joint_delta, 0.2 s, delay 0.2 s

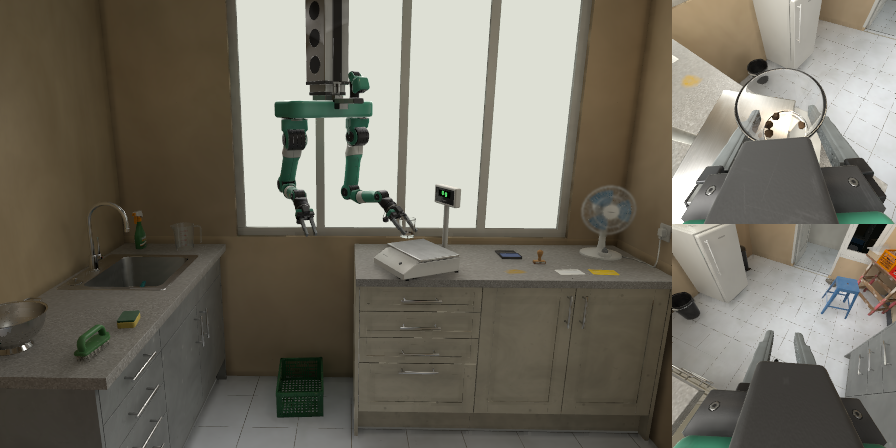R joints 20 -44 136 0 -35 0, 238 -287 1174, 79 -29 -55, -34 -94 0, 30. L joints 1 -16 115 0 -46 0, 381 206 1132, 80 1 -60, 1 -100 0, 74. Torso joints 576. Base. Camera 1936 -1538 1729, -75 62 -24, 64 77 0

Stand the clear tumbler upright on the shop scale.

R500500500501500499500 L606456489474554535490 B500500500
